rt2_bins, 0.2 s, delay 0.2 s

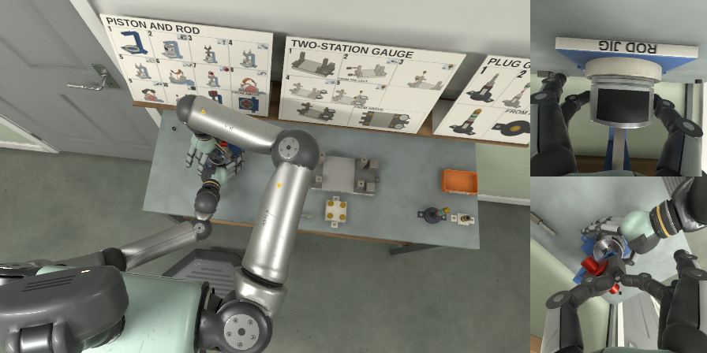R 534 -56 217, 0 1 -100, -84 54 0, 7, tips 0 -15 129, 23 81 144, 0 10 130, -23 85 142. L 567 -60 55, 87 -2 -49, 2 100 1, 77, tips 0 52 145, 23 -78 145, 0 -43 144, -23 -77 145. Base. Camera 160 -266 1307, 27 3 -96, 11 -99 0

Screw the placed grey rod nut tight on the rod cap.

0 129 128 128 129 129 42 255 128 128 128 128 128 128 128 128 128 128 128 128 128 128 128 128 128 128 129 128 128 128 128 128 128 128 128 128 128 128 128 128 128 128
